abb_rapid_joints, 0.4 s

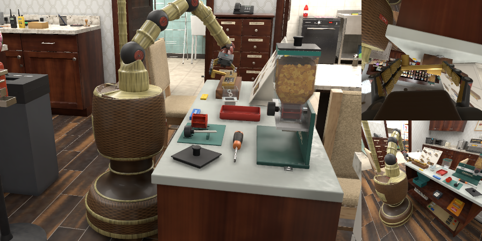R joints -33 44 11 82 -36 100 -41, 528 126 806, -27 -87 -41, 95 -19 -23, 115. Torso joints 11. Base. Camera 129 -1906 1241, 8 94 -33, 100 -8 0
MoveAbsJ [-32.6,44.1,10.7,81.9,-36.4,100.1,-40.9], vmax, fine, tool0;
g_MoveTo 115.0;
Set_torso [11.1];
Set_base [0.0,0.0,0.0];

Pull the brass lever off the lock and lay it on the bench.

MoveAbsJ [-32.5,45.2,10.9,81.4,-36.2,99.8,-41.1], vmax, fine, tool0;
g_MoveTo 105.8;
Set_base [0.0,0.1,0.0];
